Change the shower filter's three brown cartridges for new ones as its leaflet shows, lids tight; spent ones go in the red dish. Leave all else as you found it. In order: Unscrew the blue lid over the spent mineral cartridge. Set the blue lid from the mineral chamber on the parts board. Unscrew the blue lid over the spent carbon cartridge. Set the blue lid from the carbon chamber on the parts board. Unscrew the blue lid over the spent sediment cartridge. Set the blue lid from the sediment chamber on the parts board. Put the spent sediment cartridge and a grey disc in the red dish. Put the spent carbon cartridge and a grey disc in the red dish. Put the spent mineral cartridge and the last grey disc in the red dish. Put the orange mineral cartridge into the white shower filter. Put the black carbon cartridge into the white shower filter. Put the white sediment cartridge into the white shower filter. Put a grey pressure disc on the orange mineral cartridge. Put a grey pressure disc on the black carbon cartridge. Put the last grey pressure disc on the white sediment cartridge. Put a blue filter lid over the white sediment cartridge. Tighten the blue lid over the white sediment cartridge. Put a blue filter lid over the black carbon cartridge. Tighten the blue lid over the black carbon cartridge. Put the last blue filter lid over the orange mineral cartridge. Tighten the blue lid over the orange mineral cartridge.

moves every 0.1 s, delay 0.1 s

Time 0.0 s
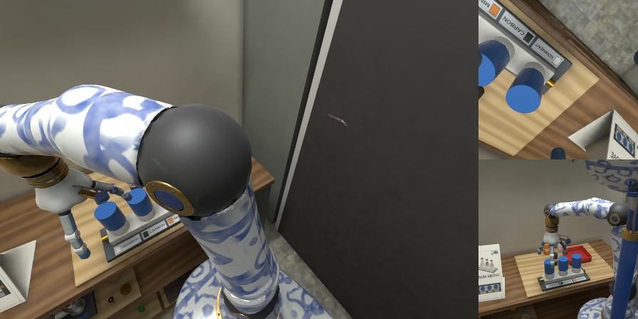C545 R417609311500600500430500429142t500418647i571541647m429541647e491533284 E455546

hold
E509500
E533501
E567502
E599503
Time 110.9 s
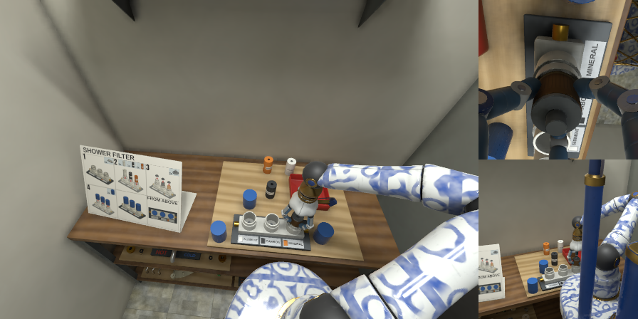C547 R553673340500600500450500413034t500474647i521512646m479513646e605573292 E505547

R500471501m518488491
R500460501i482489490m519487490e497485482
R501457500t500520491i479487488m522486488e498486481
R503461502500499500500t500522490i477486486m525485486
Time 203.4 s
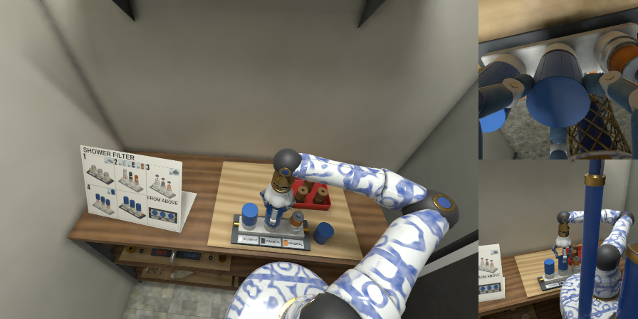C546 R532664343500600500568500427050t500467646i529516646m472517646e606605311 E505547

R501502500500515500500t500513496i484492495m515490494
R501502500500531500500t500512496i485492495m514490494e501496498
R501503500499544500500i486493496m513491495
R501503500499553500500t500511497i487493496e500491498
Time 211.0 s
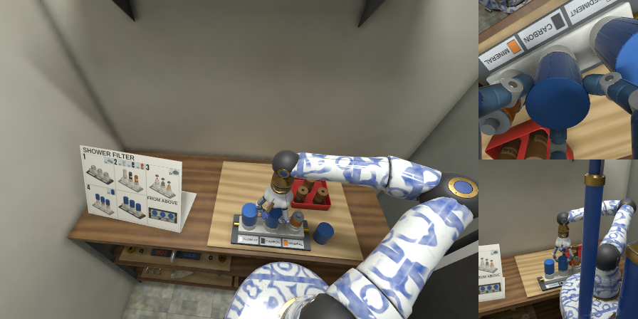C547 R532665343501600500474500597052t500466646i529517646m470517647e602585308 E505547

R501500501499557501500e495485496
R501500500499557500500e494485496
R500500500500555500500e493484496
R500499500500548500500
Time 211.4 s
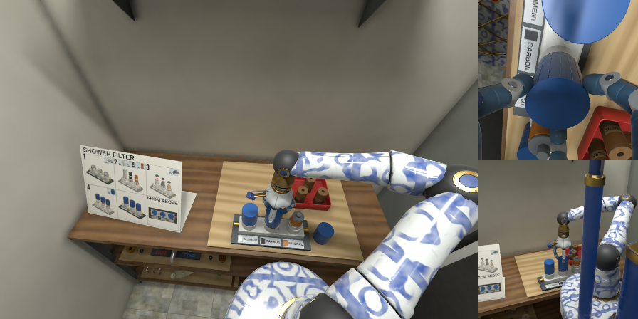C547 R532665343500600500548500588052t500466646i529517646m471517646e600580306 E505547

R501499500500538500500t500507498i491495497m509493497e495488497
R501499500500525500500t500502499i497498499m503498499
R500499500500514500500t500499500i501500500m500501500
R500498500500507500500t500499500i501501500m499501500
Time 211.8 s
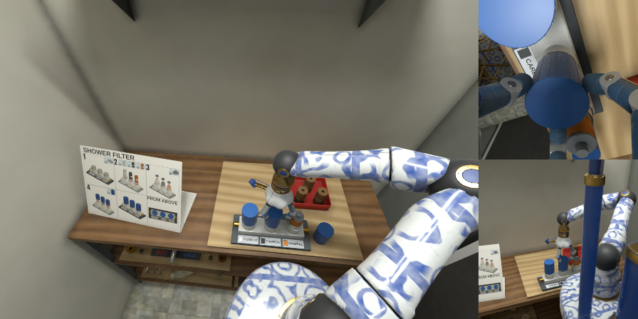C547 R532665343500600500584500554053t500464646i530516646m470517646e598574305 E505547

R500497500500500500500t500499500i501502500m498501500
R500494500500485501500t500498500i502502500m498500500
R500491499500470500500t500495500i505503500m495502500e507508498
R500491499500456500500t500495500i505503500e509514501
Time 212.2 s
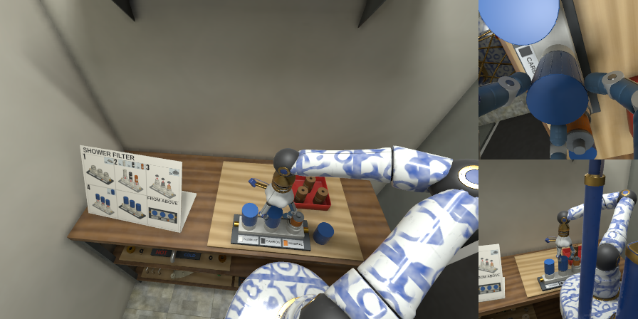C547 R532663343500600500577500564058t500462646i532518647m468519647e598574304 E504547

R499494500500447500500e509518504
R500497500501443500500m498501500e507519505
R500499500501442500500
R500500500500442500500e507520505
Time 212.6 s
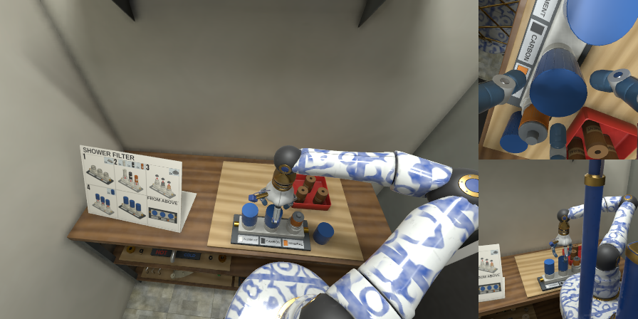C547 R532661343500600501507499600067t500458646i536521647m464520647e602581305 E505547

R500501500500443500500
R500500500500443500500e505519505
R500500500500442500500
R500500500501442500500e503518505
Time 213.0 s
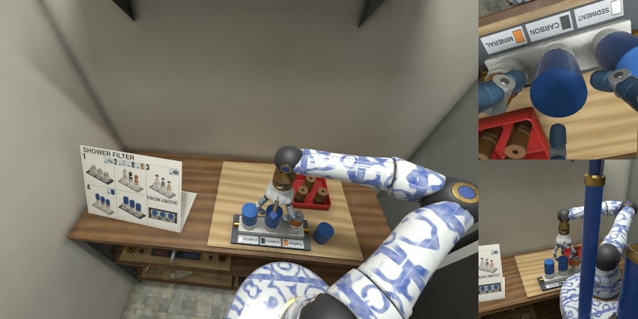C547 R532661342500600500428500570067t500458646i536521647m464521647e604589307 E505547

R500500500501443500500
R499500500501442500500e501516505
R499500500501442500500e502517504
R500500500501442499500e501515504
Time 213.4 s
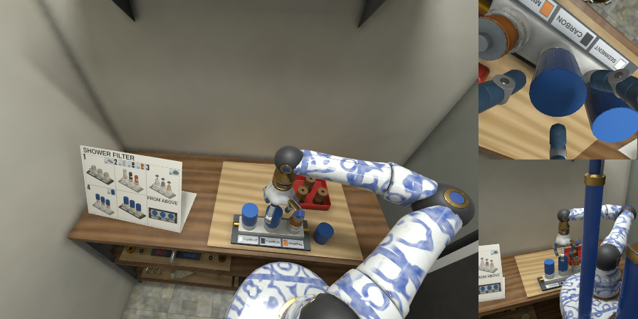C547 R532661343500600500401500489067t500458646i536521647m464521647e606597309 E505547

R500500500501443499500
R499500500500443500500e500514504
R500500499500443500500
R501500500501442500500e501514502
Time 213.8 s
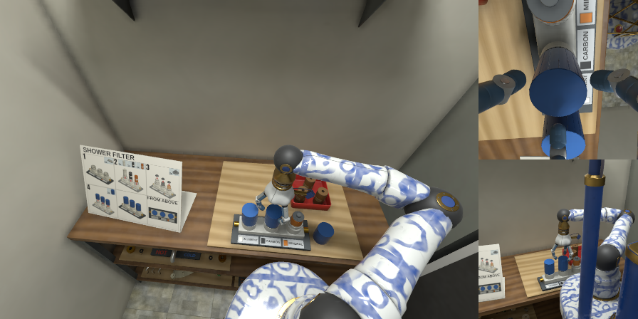C547 R532661342500600500454500411067t500458646i536521647m464521647e606604311 E505547

R500500500501442500500
R500504500500442500500e500515503
R500507500500444500500t500503500i498498500m503499500e501516502
R500508500501452500500t500505500i496497500m504498500e501514501
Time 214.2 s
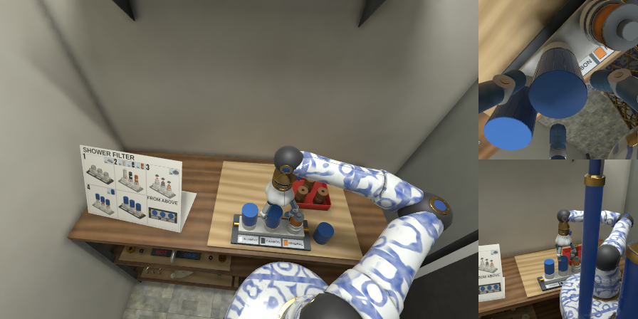C547 R532662343500600499539500408067t500459646i536521647m464520647e606610312 E505547

R499507499501463500500m504498500e500509501
R500504499500479500500t500505500i496498500m504497500e499505501
R500501500500493500500t500505500i496498500m504497500
Rt500505500i496498500m504497500
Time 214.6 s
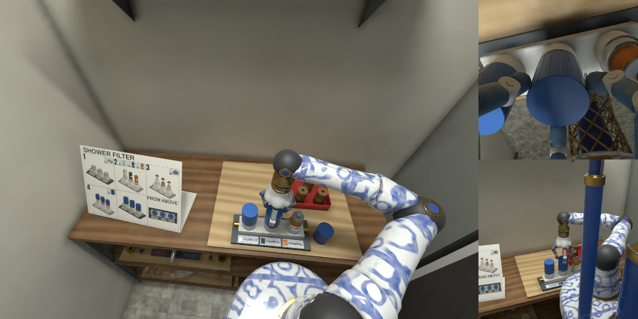C547 R532665343500600500568500427057t500464646i532518647m468518647e606613312 E505547

Rt500499500i499500500m505498500
R500500500500503500500t500503499i495497499m504498499
R500500500500515500500t500507498i490494497m509495497
R500500500500530500500t500511497i486492495m512492495e502496498
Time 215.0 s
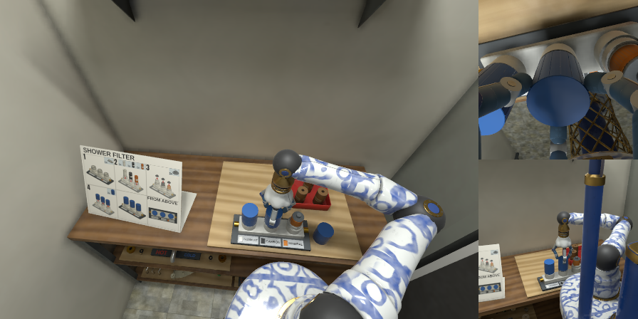C547 R532665343500600500565500424054t500465647i531517647m470517647e606613312 E505547

R500500500500544500500e500494499
R500499500500552500500i487494496e500493499
R500500500499556500500m511493496
R500500500499557500500e500491499
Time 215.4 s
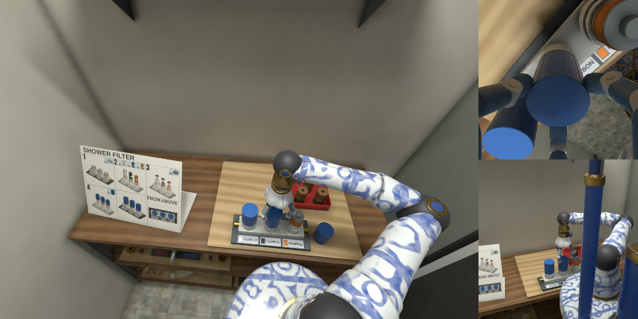C547 R532665343500600500491500400052t500466646i530517646m471517646e606609311 E505547

R501499500499557500500
R500499500499556500500e499491499
R500500500499557500500e499492499
R500500500499557500500e500490498
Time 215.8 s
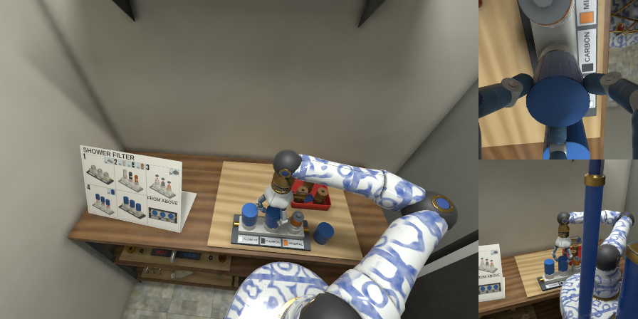C547 R532665343500600500426500433052t500466646i530517646m471517646e606606311 E505547

R500499500499556500500e500489498
R500499500499557500500e500490498
R500500500500557500500
R501499500499557500500e499488497
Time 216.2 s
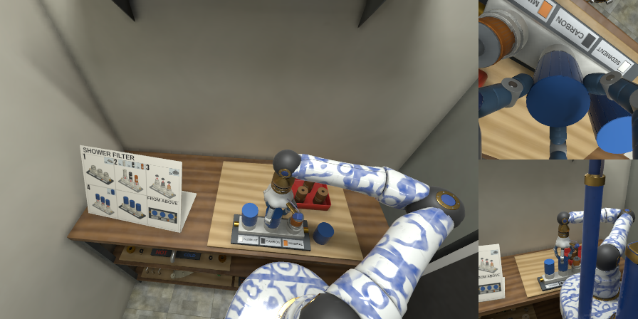C547 R532665343500600501403500524052t500466646i530517646m471517646e606600310 E505547

R500499500499556500500
R500500500500556500500e498488498
R500499499500557500500e499489497
R500499500499557501500
